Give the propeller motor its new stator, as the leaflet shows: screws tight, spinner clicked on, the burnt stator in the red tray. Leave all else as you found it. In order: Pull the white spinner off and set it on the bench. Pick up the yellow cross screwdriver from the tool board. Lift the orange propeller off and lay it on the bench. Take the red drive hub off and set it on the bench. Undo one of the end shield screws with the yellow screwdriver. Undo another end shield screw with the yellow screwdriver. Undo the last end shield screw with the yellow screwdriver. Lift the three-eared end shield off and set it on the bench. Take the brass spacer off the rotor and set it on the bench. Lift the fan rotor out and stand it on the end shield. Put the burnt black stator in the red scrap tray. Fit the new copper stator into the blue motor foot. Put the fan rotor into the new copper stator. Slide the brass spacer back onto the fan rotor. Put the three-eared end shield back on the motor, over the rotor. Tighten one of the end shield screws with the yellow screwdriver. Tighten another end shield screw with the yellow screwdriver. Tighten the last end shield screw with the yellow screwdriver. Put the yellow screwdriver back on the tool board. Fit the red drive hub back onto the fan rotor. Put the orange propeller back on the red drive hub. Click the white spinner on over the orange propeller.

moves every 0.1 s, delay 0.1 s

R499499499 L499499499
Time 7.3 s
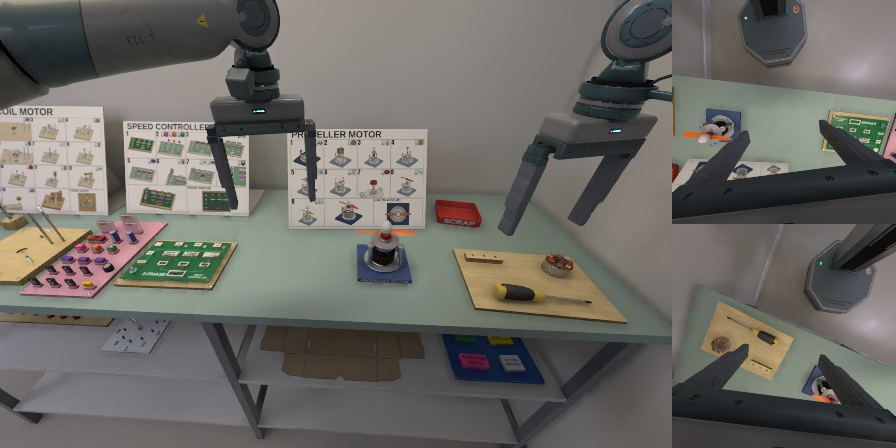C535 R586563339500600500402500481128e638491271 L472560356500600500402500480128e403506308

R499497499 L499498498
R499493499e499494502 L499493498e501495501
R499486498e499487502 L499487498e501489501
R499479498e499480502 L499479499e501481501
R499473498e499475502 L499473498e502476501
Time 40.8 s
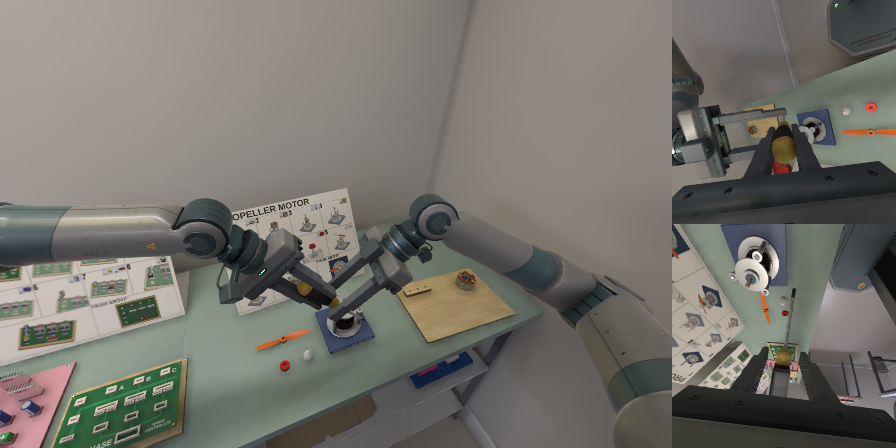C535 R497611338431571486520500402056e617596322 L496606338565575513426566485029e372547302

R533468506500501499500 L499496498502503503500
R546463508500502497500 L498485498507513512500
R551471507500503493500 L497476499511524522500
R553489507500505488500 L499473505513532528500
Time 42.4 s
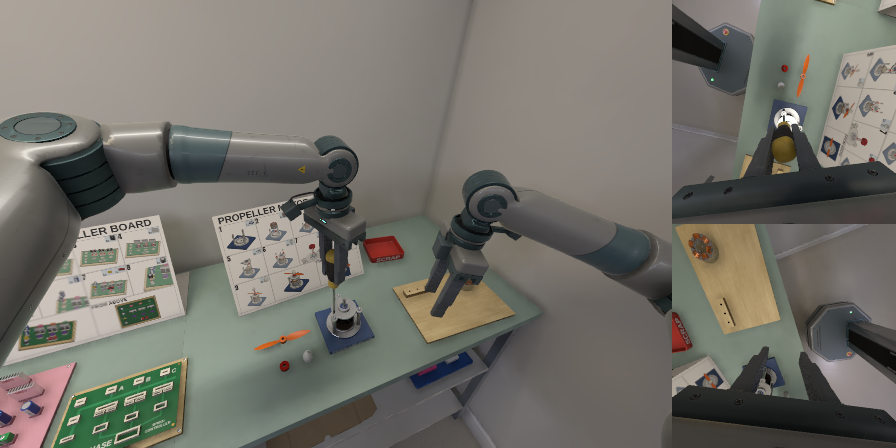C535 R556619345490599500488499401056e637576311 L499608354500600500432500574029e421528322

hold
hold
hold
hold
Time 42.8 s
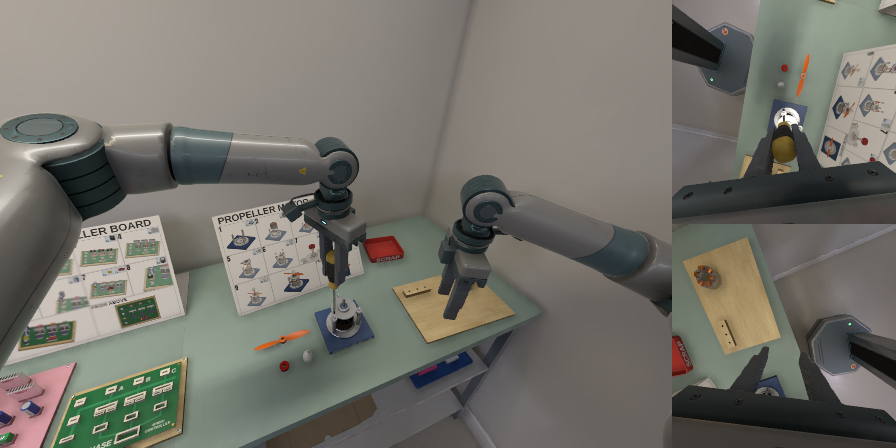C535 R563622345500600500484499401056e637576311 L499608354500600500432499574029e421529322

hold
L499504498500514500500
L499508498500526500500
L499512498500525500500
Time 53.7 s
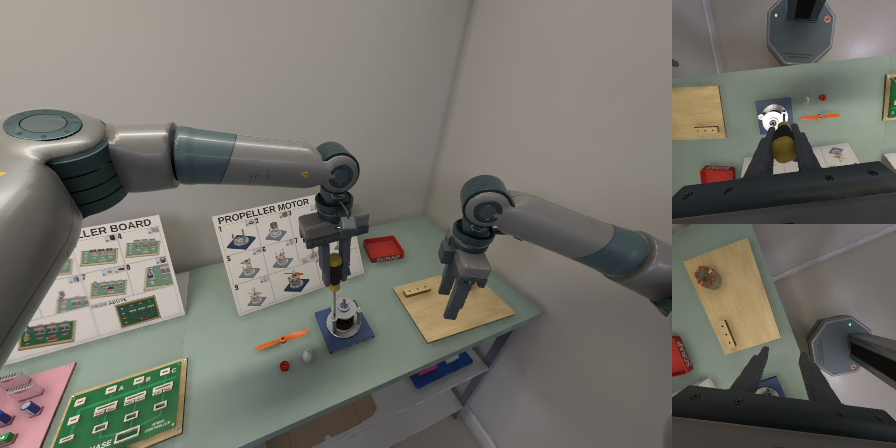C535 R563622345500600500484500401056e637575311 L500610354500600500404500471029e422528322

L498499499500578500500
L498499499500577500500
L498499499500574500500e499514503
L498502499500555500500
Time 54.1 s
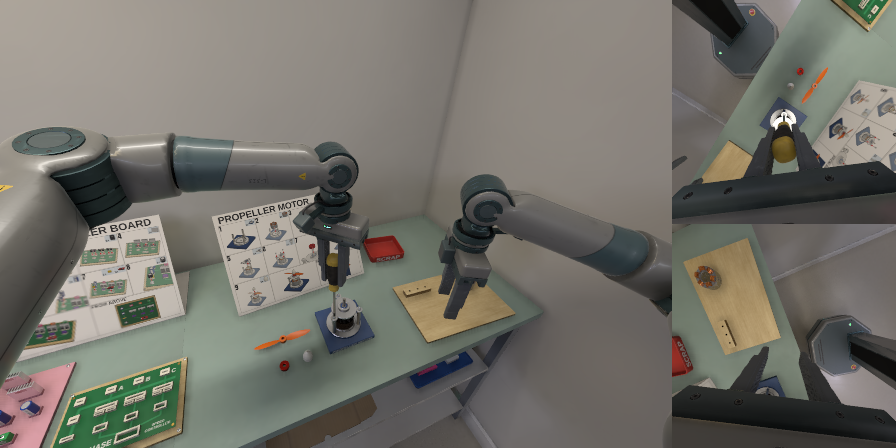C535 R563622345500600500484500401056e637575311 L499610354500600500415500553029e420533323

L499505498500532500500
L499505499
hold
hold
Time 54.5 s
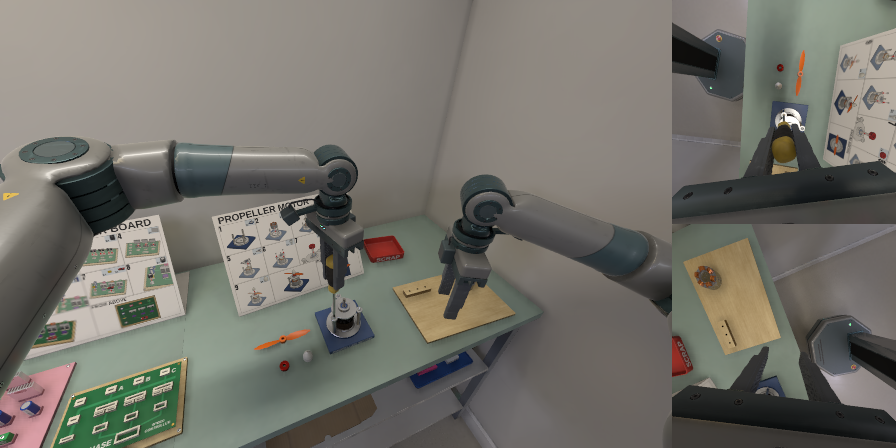C535 R563622345500600500484500401056e637575311 L499611354500600500441500581029e420535323

hold
L499501498500500500500
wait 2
L500501498500477500500
L500501498500453500500
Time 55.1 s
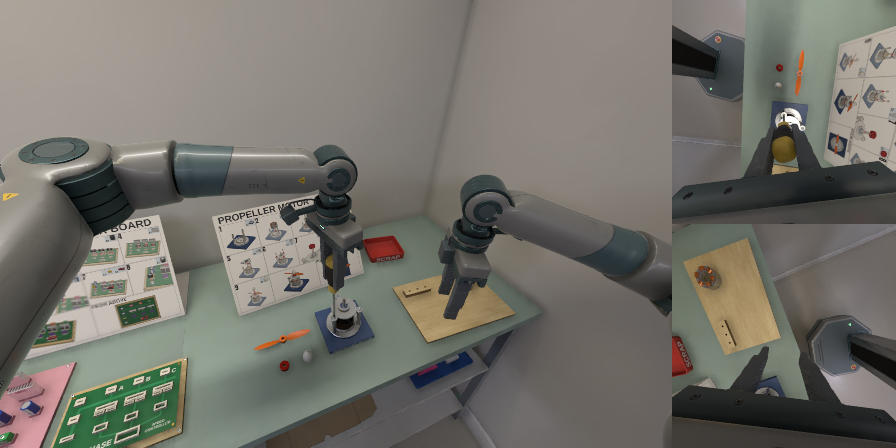C535 R563622346500600500484500401056e637575311 L499611354500600500441500581029e420536323

L500501498500434500500e505491499
L500501498500425500500
L501501499500422500500
L501501499500421500500e507487498
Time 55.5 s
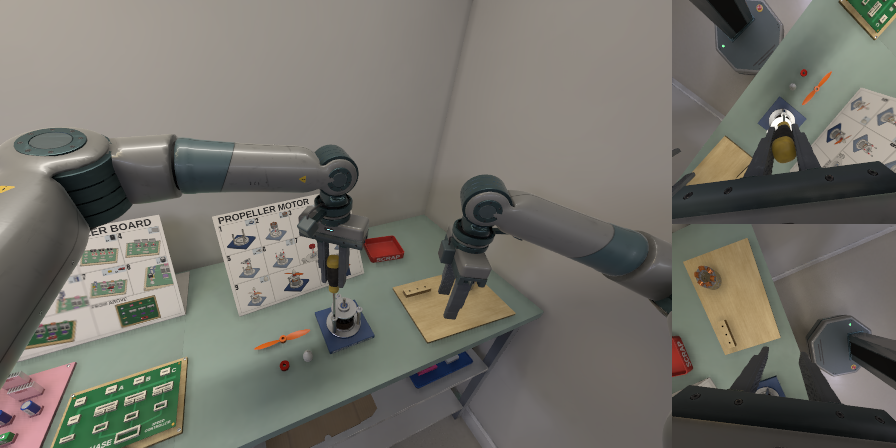C535 R563622346500600500484500401056e637575311 L499611354500600500403500526029e420533323

L500501499500420500500
L500501500500420499500
L500501500500420500500e506485497
L500501500500420500500
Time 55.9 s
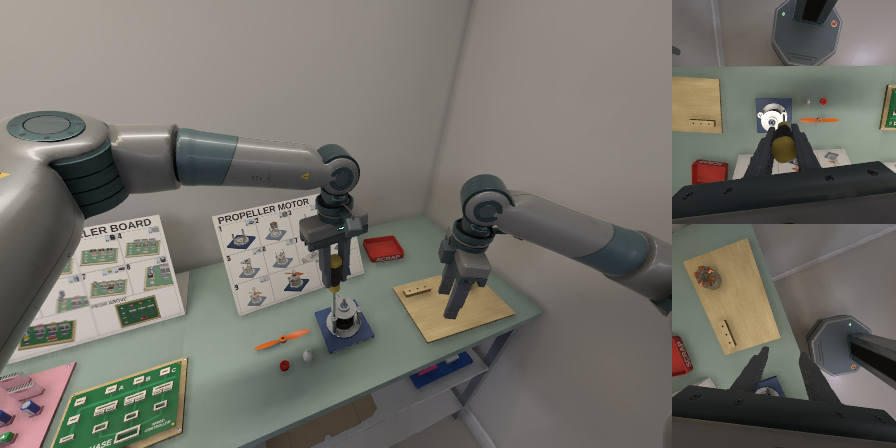C535 R563622346500600500484500401056e637575311 L500611354500600500418499443029e422528322

L500501500500420500500
L499501499501420500500e508483496
L499501499501420500500
L499501499501420500500e509480494
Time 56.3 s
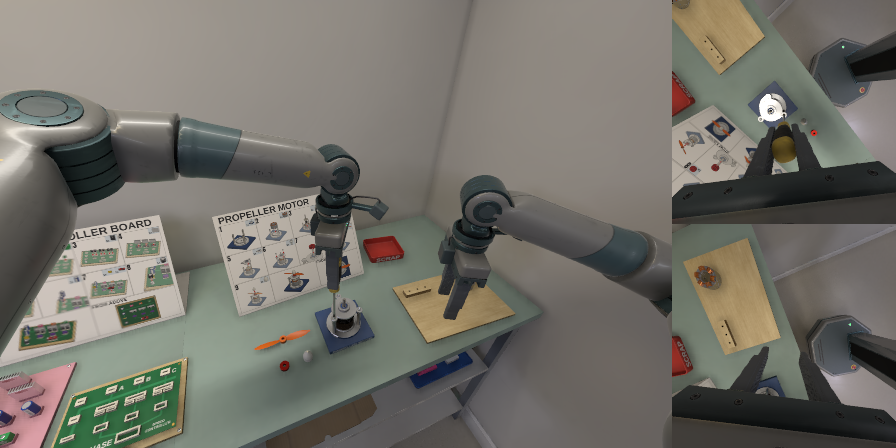C535 R563622346500600500484500401056e637576311 L500611354500600499492499400029e424523321

L498501500500420500500
L498501500500420500500e513479493
L498501499500420500500
L498501499500420501500
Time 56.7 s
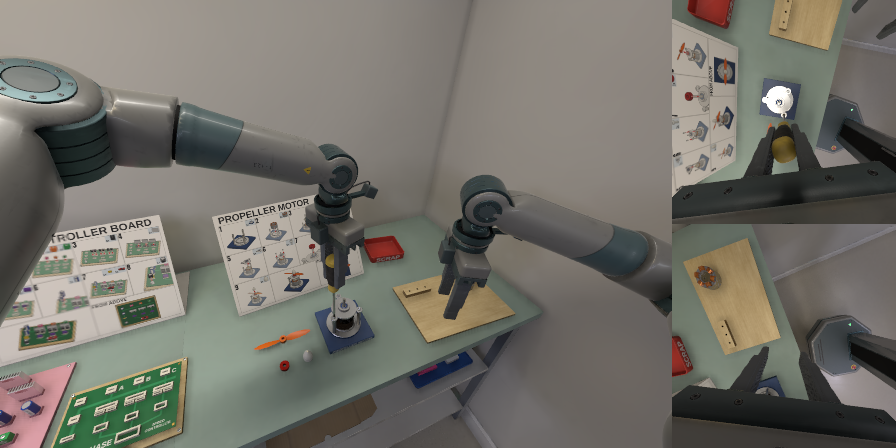C535 R563622346500600500484500401056e637575311 L499611355501600499571499430029e427516319

L498501498500420501500
L498501498500420501500e521475490
L498501498500420501500
L499501498500423501500
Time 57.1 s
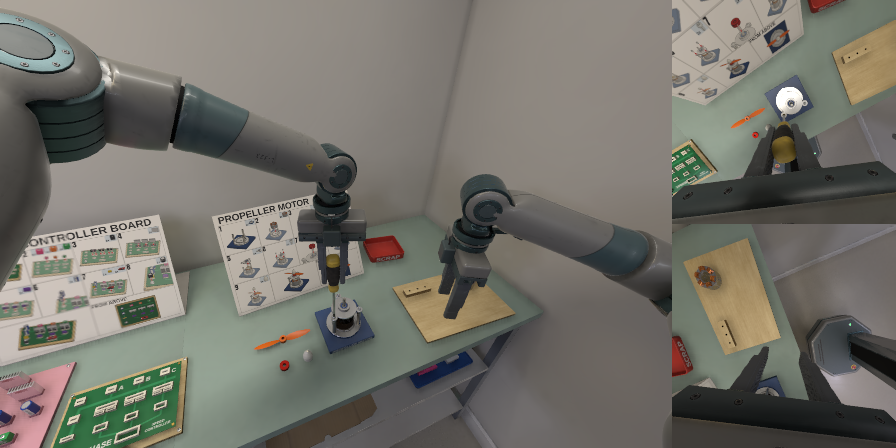C535 R563622346500600500484500401056e637575311 L499611355501600499600499510029e431508316

L499498498500442501500
L499495498500468501500
L499495498500507500500
L499495499500541500500
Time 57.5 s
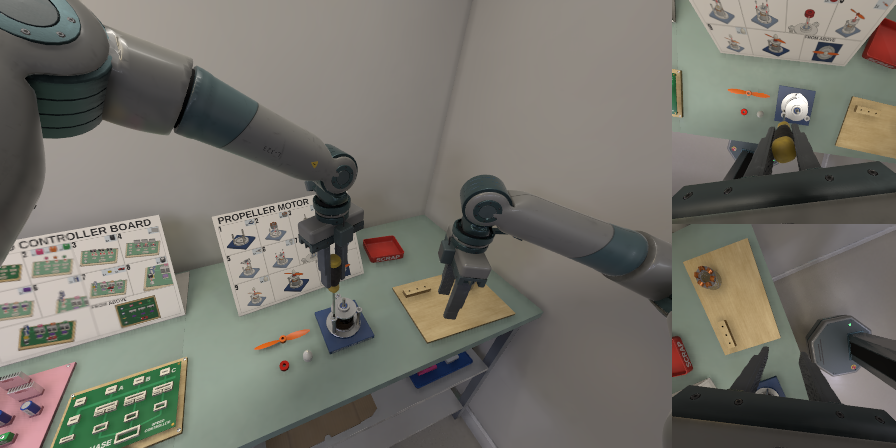C535 R563622346500600499484499401056e637575311 L499611354500600500578500563029e437501312

L499496499501563499500
L499498499501573499500
L500498499501577499500e483527512
L500499499500578500500
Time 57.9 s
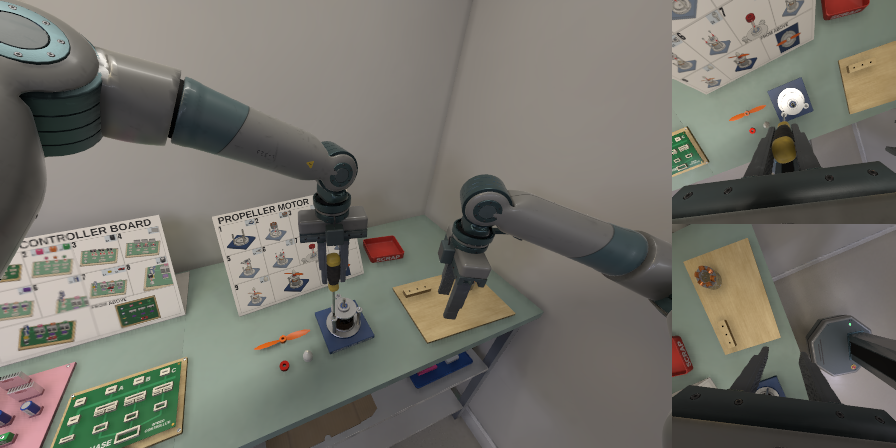C535 R563622345500600500484500401056e637575311 L499610354501600500600499502029e432506314

L501499499500579500500
L501499499500578500500
L500499498500578499500e490524509
L499499498500578499500
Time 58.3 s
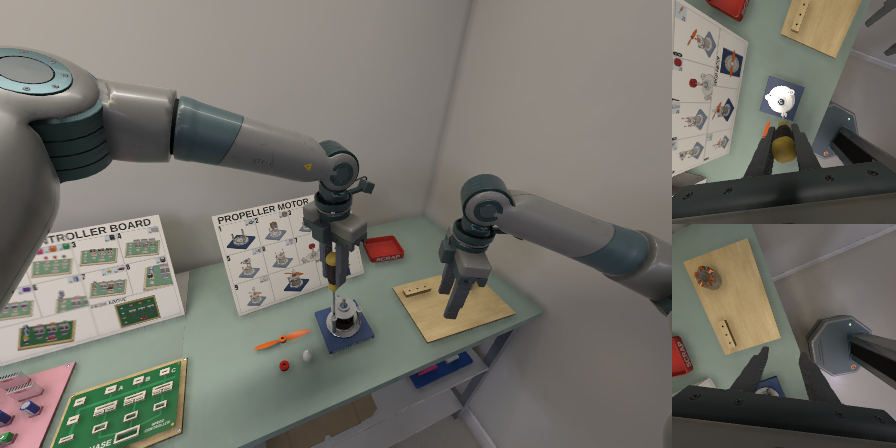C535 R563621345500600500484500401056e637575311 L499610354500600499566499425029e427514318

L500499497500579499500
L500499498500579500500
L499499497500579500500
L499499498500579500500e495519505
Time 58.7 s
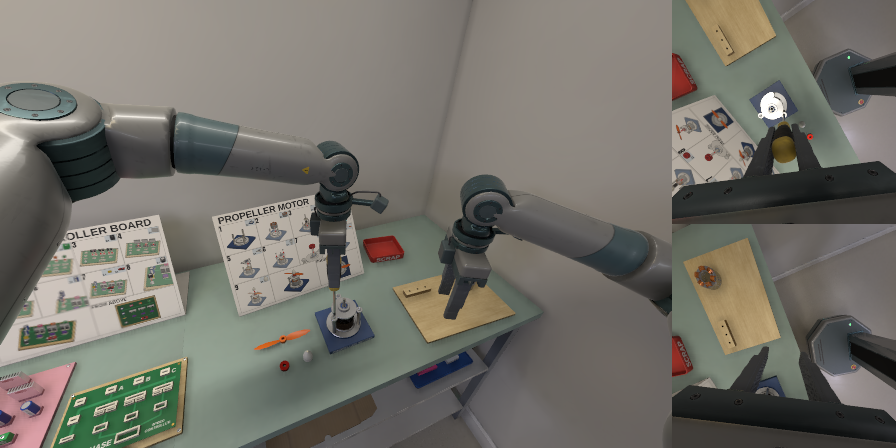C535 R563622345500600500484500401056e637575311 L500610354500600499484499401029e424521320

L499499497500579499500
L499499497501578499500
L498499497501578500500
L498499498501578500500e498516504
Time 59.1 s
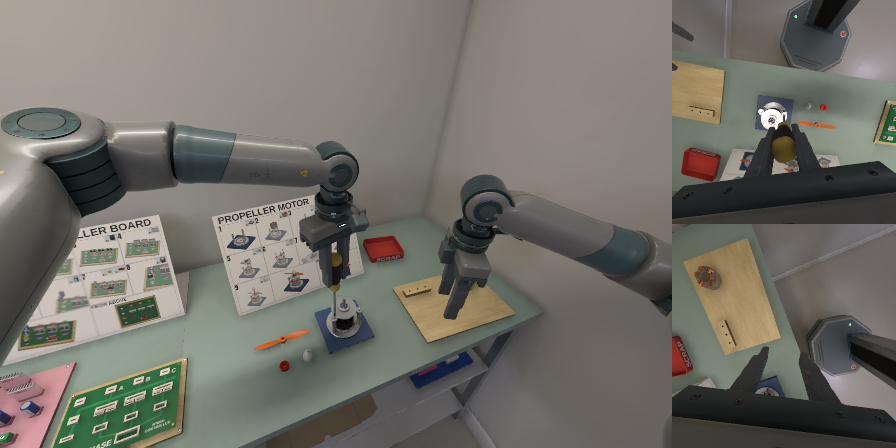C535 R563622345500600500484500401056e637575311 L500610354500600500414500449029e422527322

L498499499500579500500
L499499499500579500500
L498499499500578500500
L498499499501575500500e497513502
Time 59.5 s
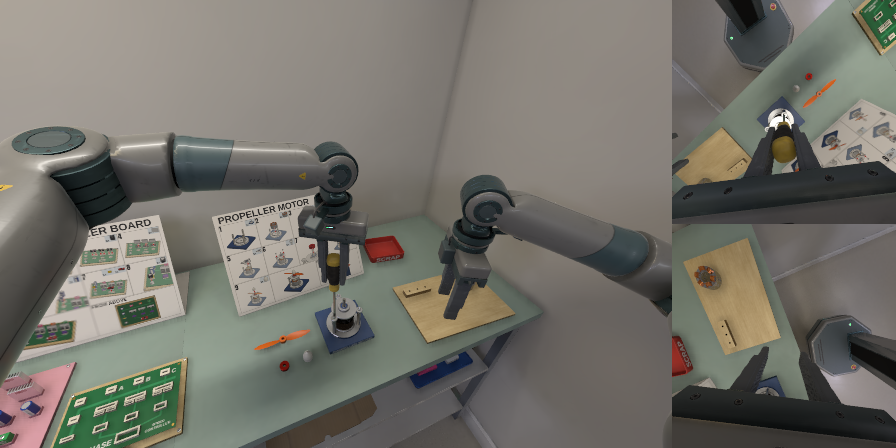C535 R563622345500600500484500401056e637575311 L499610354500600500405500533029e420532323

L498502498501557500500
L499505498501534500500
L499505498
hold
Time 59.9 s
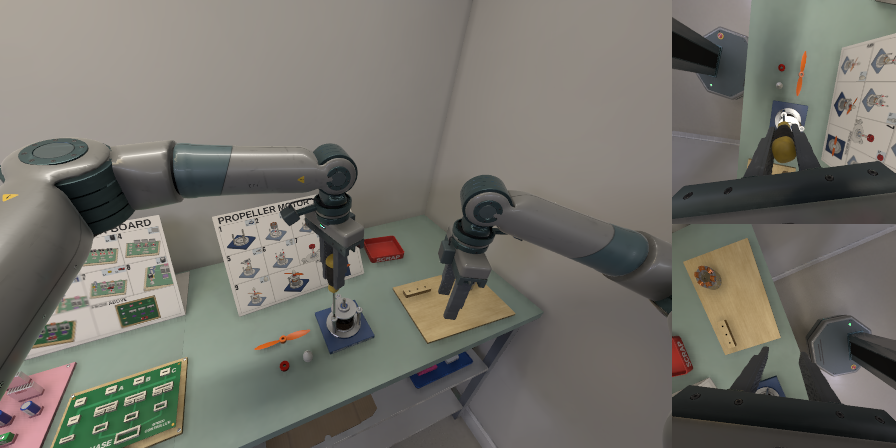C535 R563622345500600500484500401056e637575311 L499611354500600500440500580029e420536323

hold
hold
hold
L500501499500477500500
L500501499500453500500
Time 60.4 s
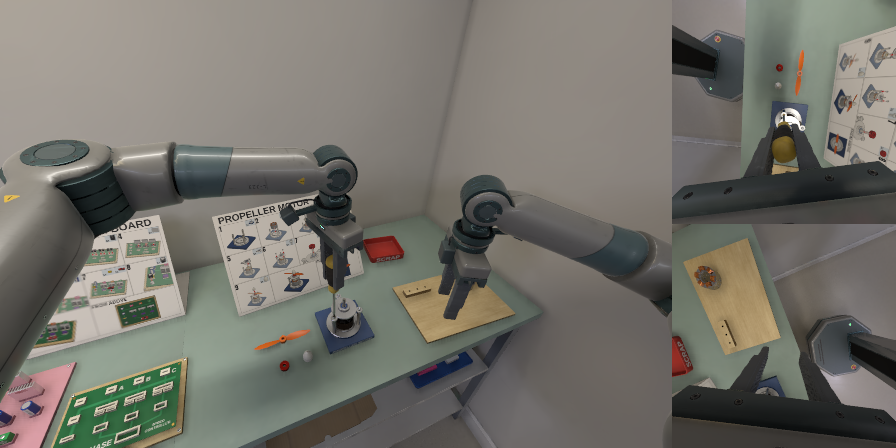C535 R563622346500600500484500401056e637575311 L499611354500600500442500581029e419536323

L500501498500434500500e505491499
L500501498500425500500
L500501499500422500500
L500501499500421500500e505488498
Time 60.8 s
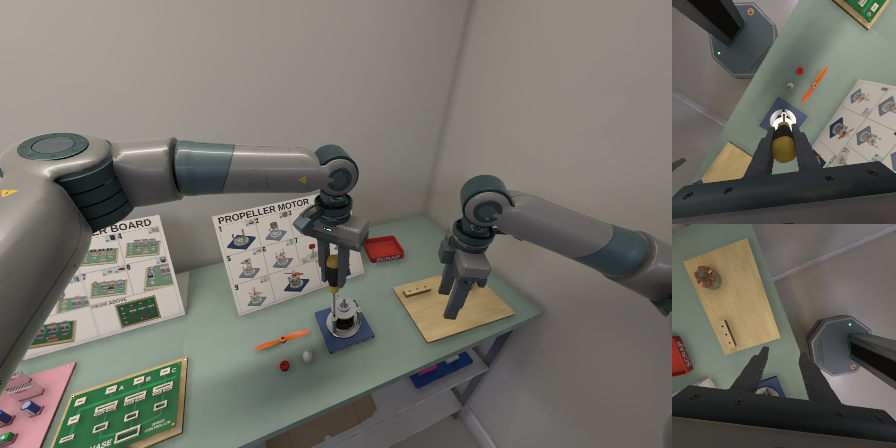C535 R563622346500600500484500401056e637575311 L499611354500600500407500536029e420534323

L500501500500420500500
L500501500500420500500
L500501500500420500500e506486497
L500501500500420500500
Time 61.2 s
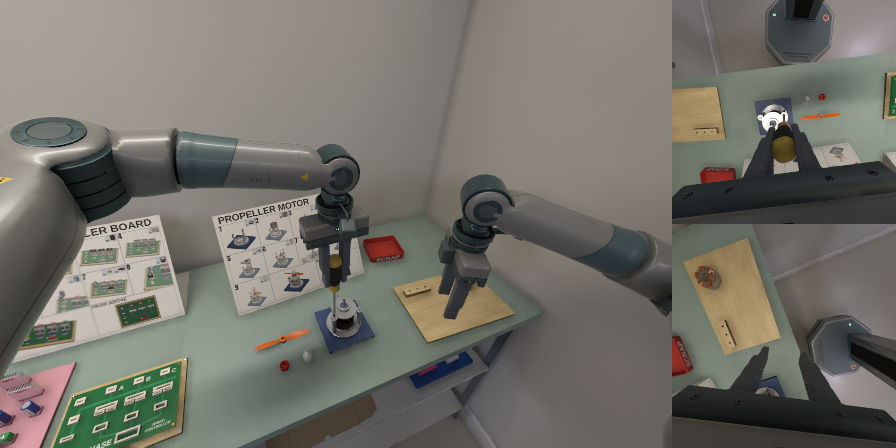C535 R563622346500600500484500401056e637575311 L500611354499600499412499452029e422529322

L499501499501420500500
L499501499501420500500e507483496
L499501499501420500500
L499501500500420500500
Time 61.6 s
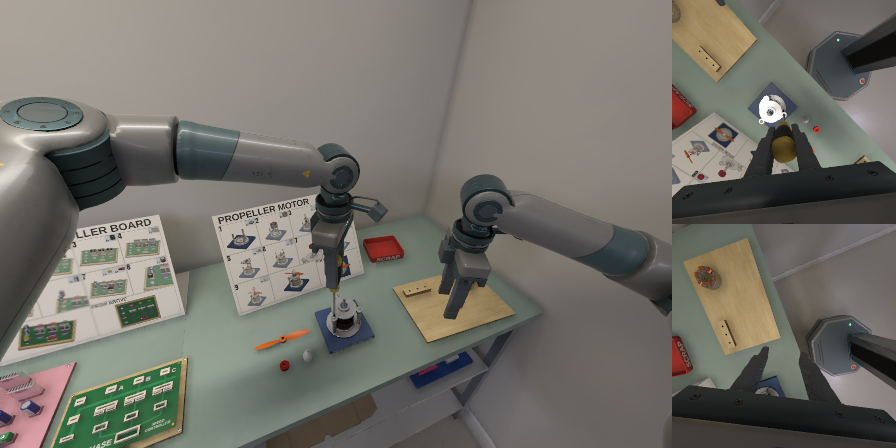C535 R563622346500600500484500401056e637575311 L500611354500600499481499402029e424524321

L499501500500420500500e510481495
L498501500500420500500
L498501499500420500500
L498501499501420500500e514478492
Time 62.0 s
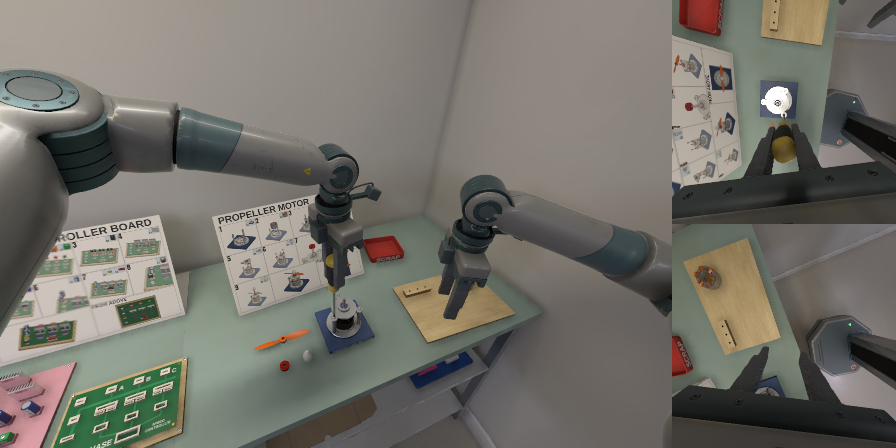C535 R563622346500600500484500401056e637576311 L499611355500600499563499422029e426518319

L498501498500420501500
L498501498500420501500
L498501498500420501500e521475490
L498501498500423501500
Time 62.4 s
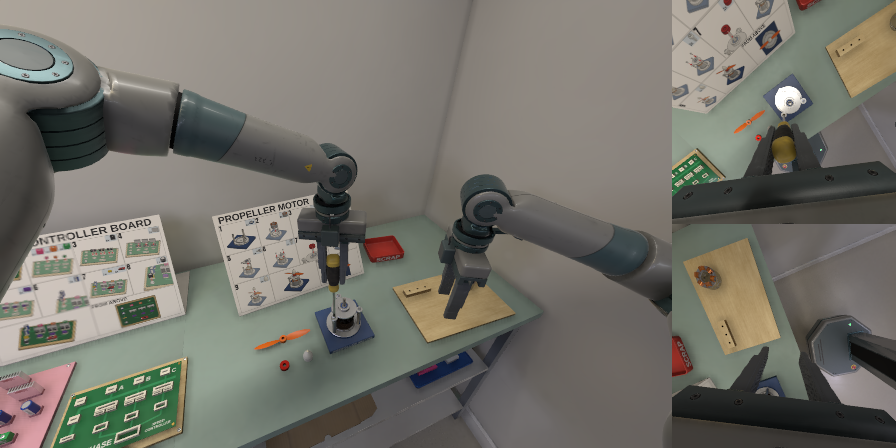C535 R563621346500600500484500401056e637575311 L499611355501600499600499498029e430510316

L499498498500442501500
L499495498500468500500
L499494499500507500500
L499495499500540500500
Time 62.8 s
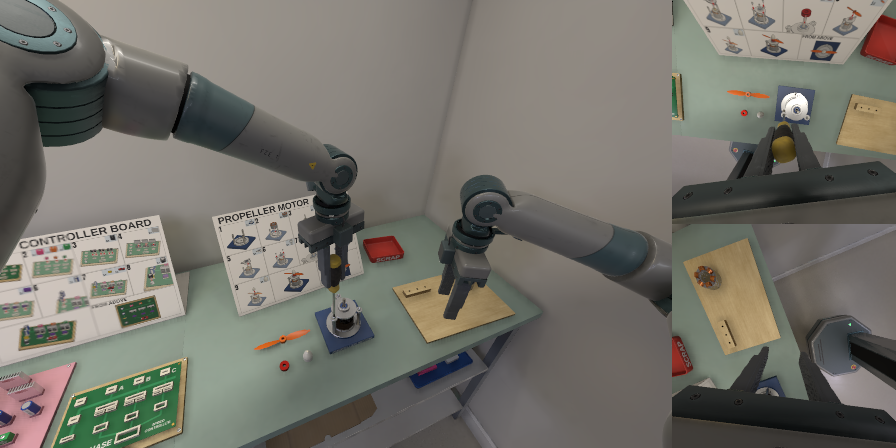C535 R563622346500600500484500401056e637576311 L499611354501600500579500562029e435503313

L499497499500563500500
L499498499501573499500e484526512
L500499499500577499500
L501499499500578499500
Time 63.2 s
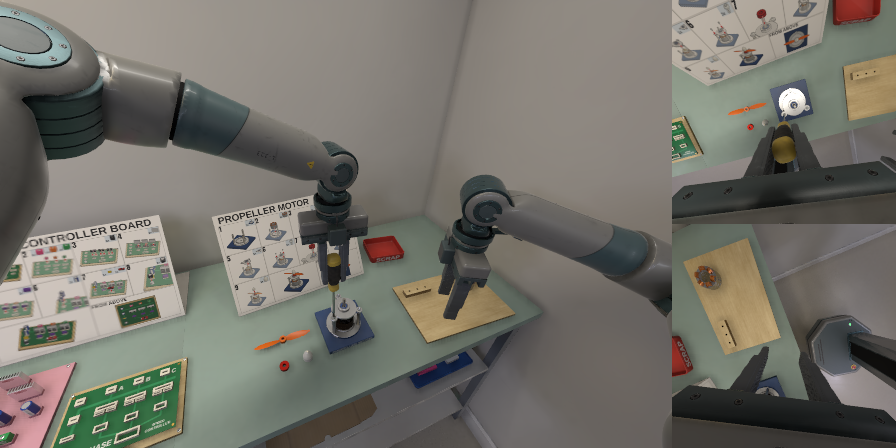C535 R563622345500600500484500401056e637576311 L499610354500600500599500512029e431508315

L501499499500579499500
L500498499501579499500e490525509
L500499498501579499500
L500499497501578500500
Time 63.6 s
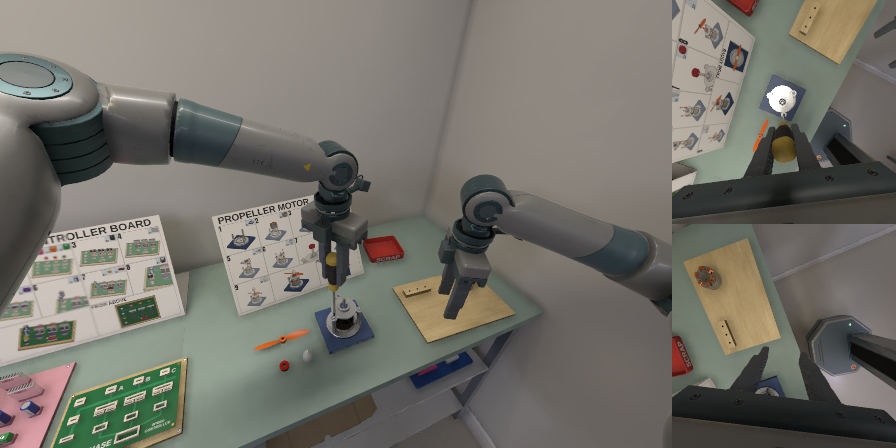C535 R563622345500600500484500401056e637575311 L499610355501600499573499432029e426516318

L500499497500578500500
L499499498500578500500e495522507
L499499498500579500500
L499499498500579500500
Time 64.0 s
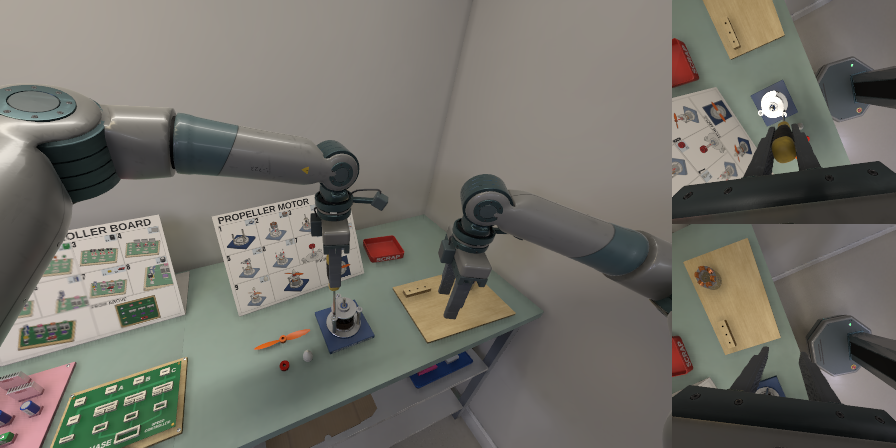C535 R563621345500600500484500401056e637575311 L500610354500600499495499400029e423523320

L499499497500579500500
L499499497500578500500e497517504
L498499498500578500500
L498499498500579499500
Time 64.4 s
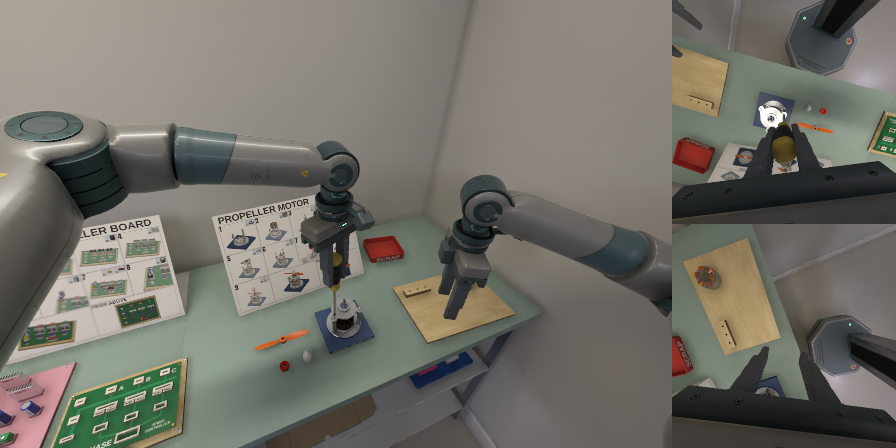C535 R563622345500600500484500401056e637575311 L500610354500600499420499439029e422529322

L498499498500579500500e497516503
L498499498501579500500
L498499499501578500500
L499499499500575500500e499512502
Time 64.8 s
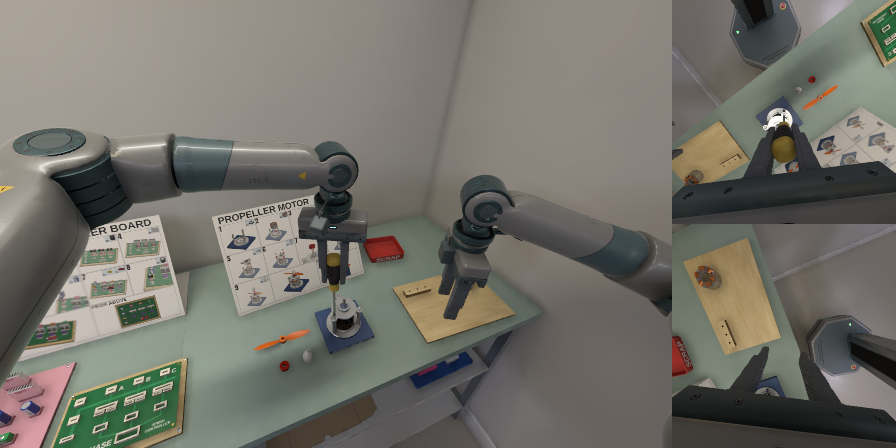C535 R563622345500600500484500401056e637575311 L499610354500600500402500522029e420533323

L499502499500557500500
L499505499500534500500
L499505498
L499503498
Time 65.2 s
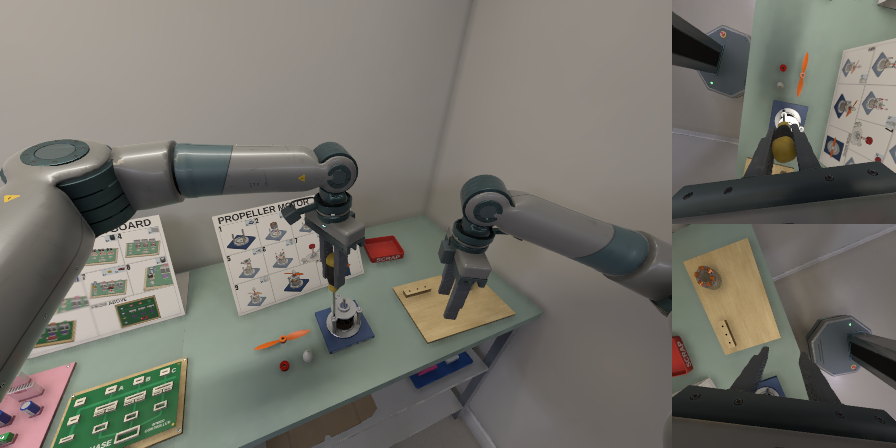C535 R563622345500600500484500401056e637575311 L499611354500600500438500579029e420537323

hold
hold
L499501499500477500500
L500501499500453500500
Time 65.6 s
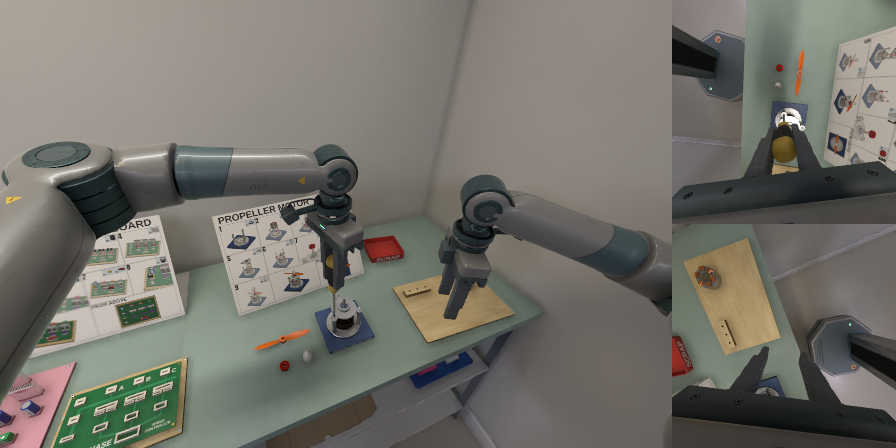C535 R563622346500600500484500401056e637575311 L499611354500600500442500581029e420537324

L500501498500434500500e503493499
L500501498500425500500
L500501499500422500500
L500501499500421500500e505488498
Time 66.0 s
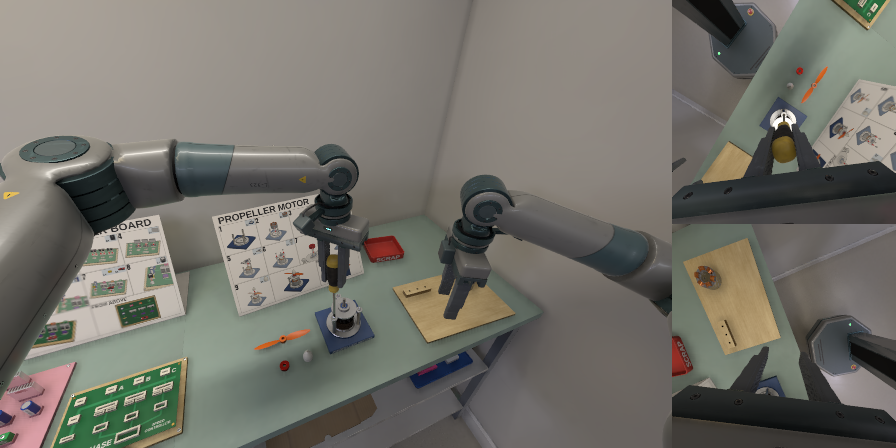C535 R563622346500600500484500401056e637575311 L499611354500600500407500536029e420535323

L500501499500420500500
L500501499500420500500
L500501500500420500500e505488498
L500501500500420500500
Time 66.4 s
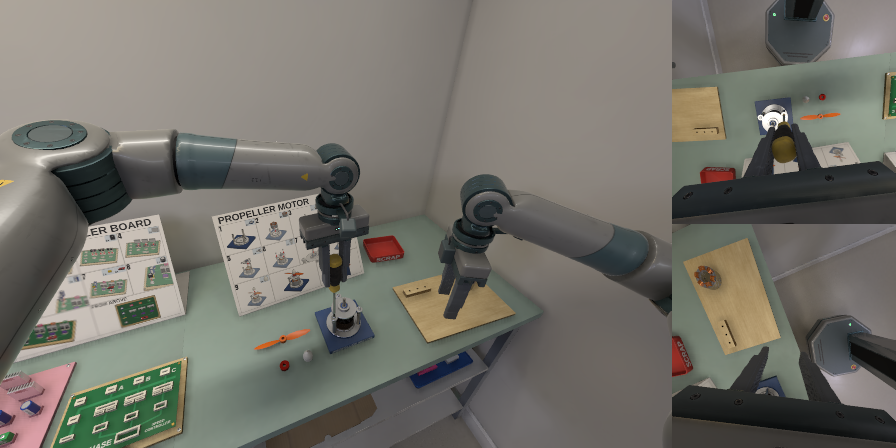C535 R563622346500600500484500401056e637575311 L500611354499600500412499452029e422530322

L499501500500420500500e506485497
L499501500501420500500
L499501500501420500500
L499501499501420500500e508481495
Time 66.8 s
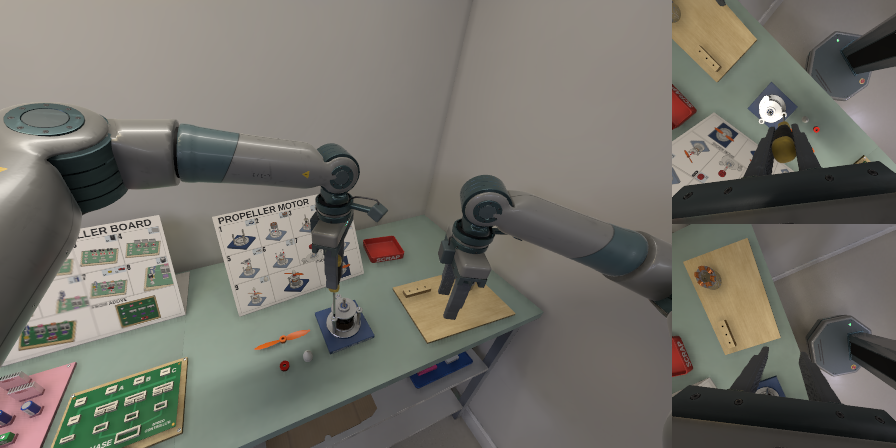C535 R563622346500600500484500401056e637576311 L500611354500600499481499402029e423525321

L498501500500420500500
L498501499500420500500
L498501499500420500500
L498501499500420501500e513478493
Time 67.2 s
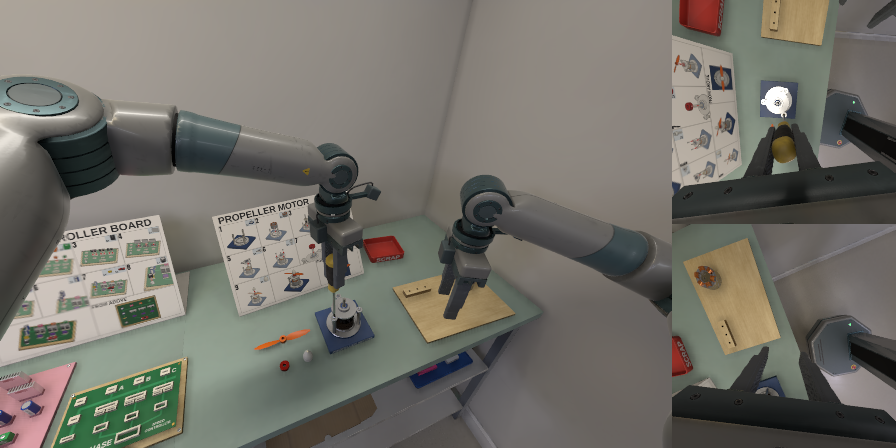C535 R563622346500600500484500401056e637576311 L499611355501600499563499422029e425519320

L498501498500420501500
L498501498500420501500
L498501498500420501500
L498501498500423501500e521476490
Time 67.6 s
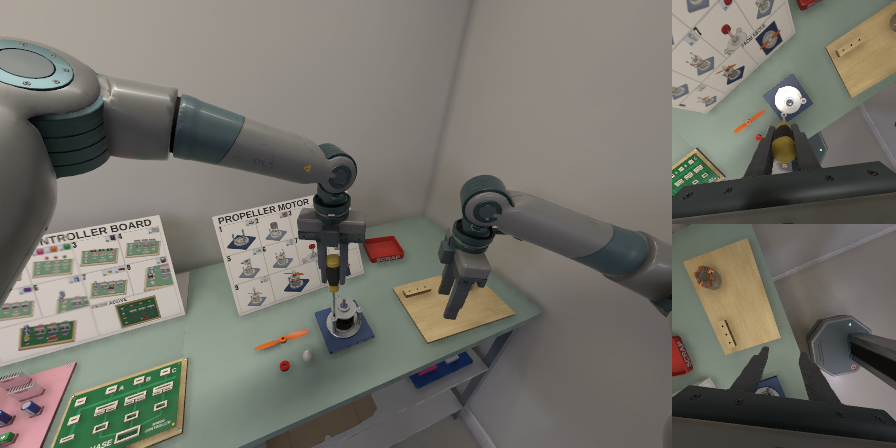C535 R563622346500600500484500401056e637576311 L499611355501600499600499499029e429512317

L498498498500442501500
L499495498500468501500
L499494498501505500500
L499495499500537500500
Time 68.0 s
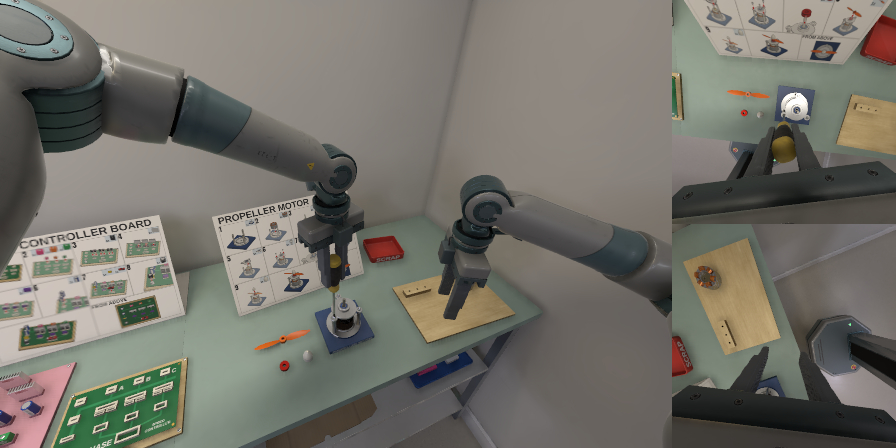C535 R563622346500600500484499401056e637576311 L499611354501600500578500562029e433505314

L499497499500559500500
L499498500500568500500
L500498500500571499500
L501499499500572499500
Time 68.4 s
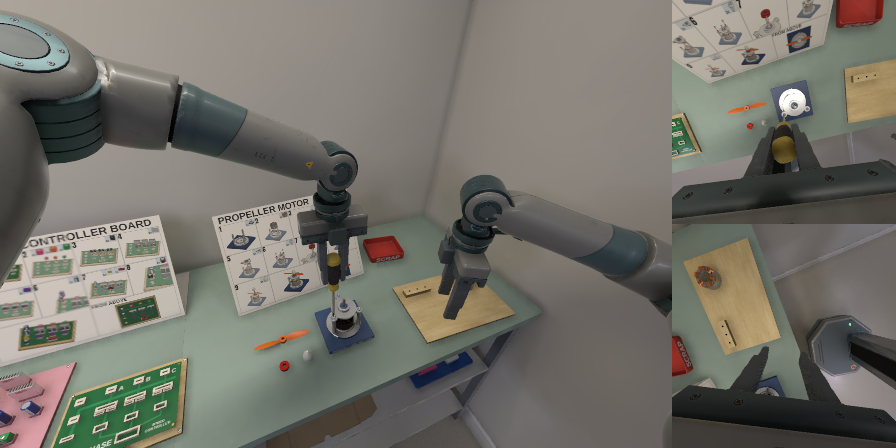C535 R563622345500600500484500401056e637576311 L499610354500600499599500516029e430509316

L501499499500573499500e490523508
L500499498501573499500
L500499498501573499500
L500499497500572500500
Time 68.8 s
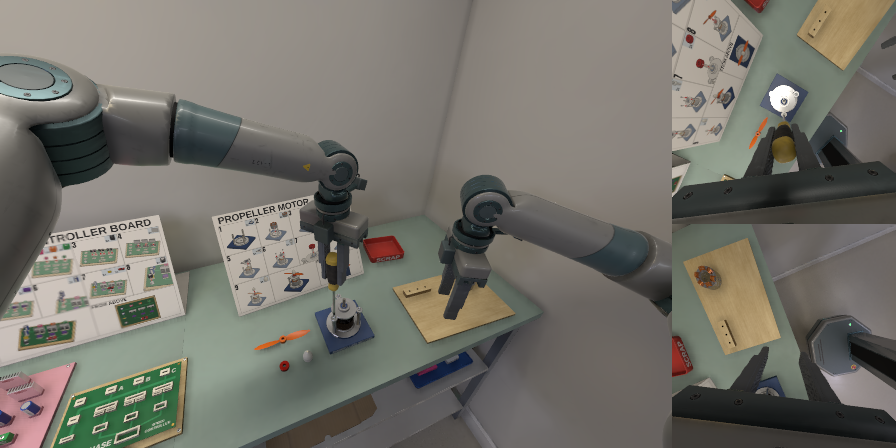C535 R563622345500600500484500401056e637575311 L499610355501600499580499440029e426516318

L500499498500572500500
L500499498500573500500
L499499498500573499500e496520506
L499499498500573499500
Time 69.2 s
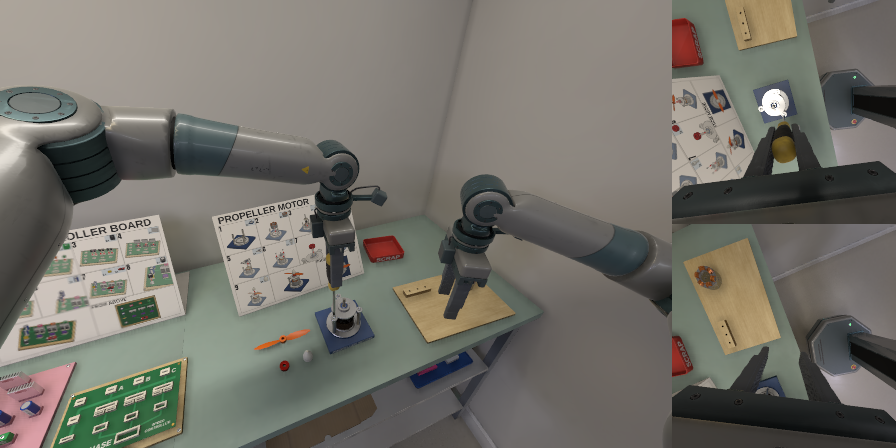C535 R563622345500600500484500401056e637575311 L500610354500600499513499401029e423523321

L499499498500573500500
L499499497501570500500
L499502498501552500500
L499505498500531500500
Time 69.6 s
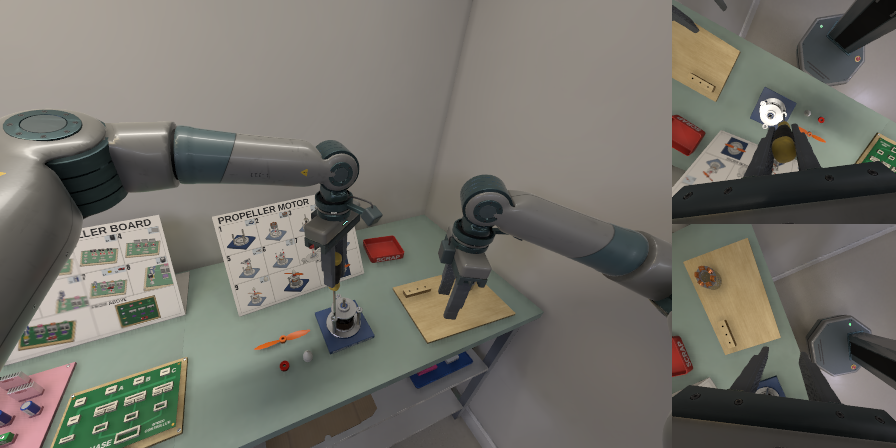C535 R563622345500600500484500401056e637575311 L500610354500600499437499422029e422528322

L499505498
hold
hold
hold
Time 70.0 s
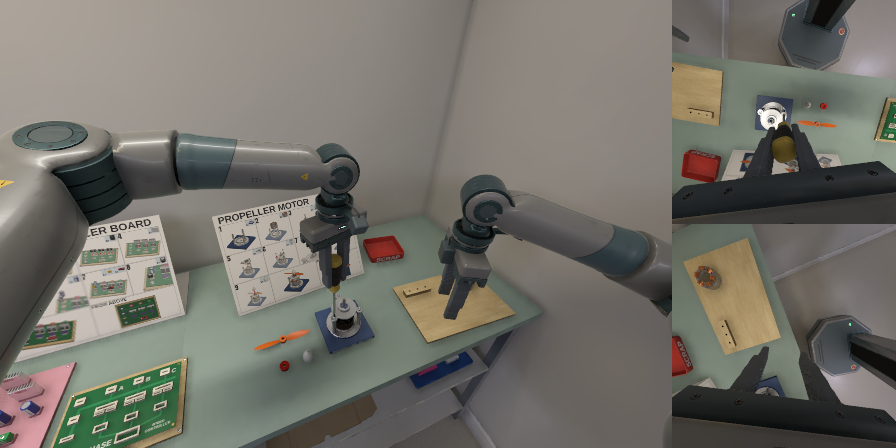C535 R563622345500600500484500401056e637575311 L500611354499600499419499442029e422531322

hold
L499501499500476499500e502495499
L499501499500452499500
L500501500500432500500
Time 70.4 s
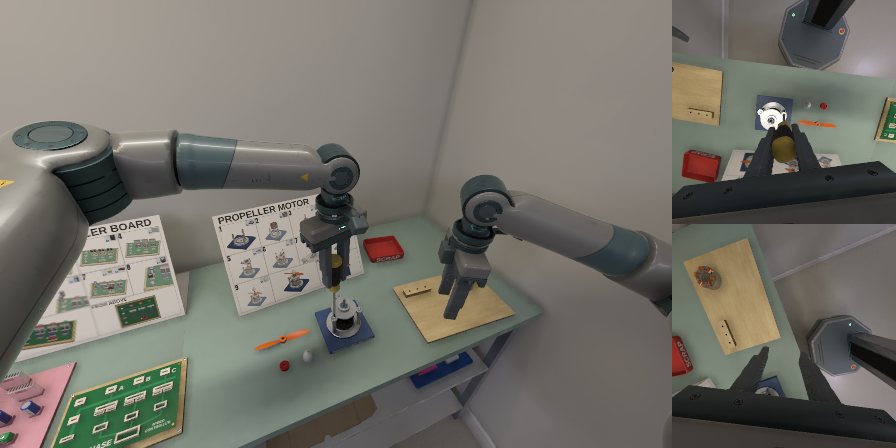C535 R563622346500600500484500401056e637575311 L500611354500600500421499439029e422531322

L500501500500424500500
L500501500500420500500e507485497
L499501500500419500500
L499501499500419500500
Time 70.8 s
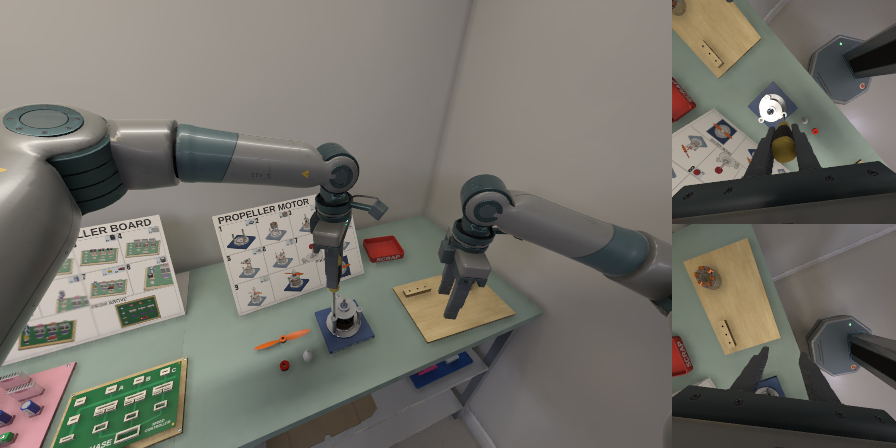C535 R563622346500600500484500401056e637575311 L500611354500600499486499401029e423526322

L499501499500419500500e509481495
L499501499500418500500
L498501499500418501500
L498501499500418501500
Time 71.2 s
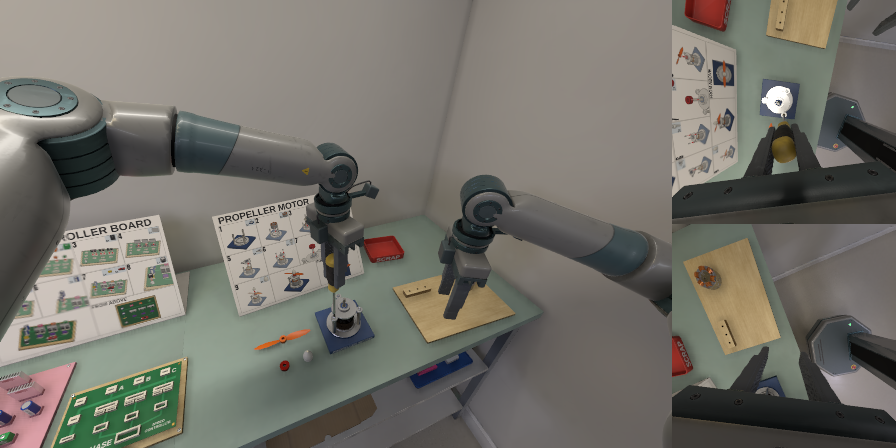C535 R563622346500600500484500401056e637575311 L499611355501600499568499427029e425519320

L498501498500419501500e515477492
L498501498500419501500
L498501498500419501500
L498501497500418501500
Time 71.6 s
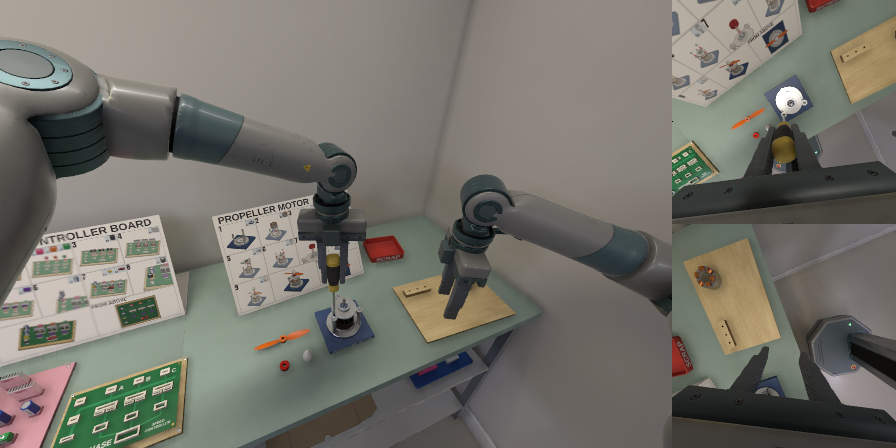C535 R563622346500600500484500401056e637575311 L499611355501600499600499507029e429512317

L498501497500418501500
L499501497500418501500
L499501497500420501500
L499498498500432501500
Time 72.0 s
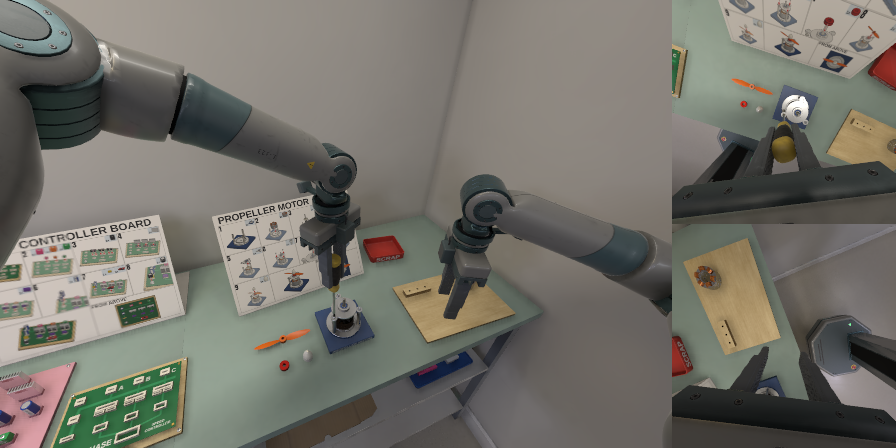C535 R563622346500600500484500401056e637575311 L499611354501600500556500583029e435503313

L499495498500448500500
L499494498500468500500
hold
hold
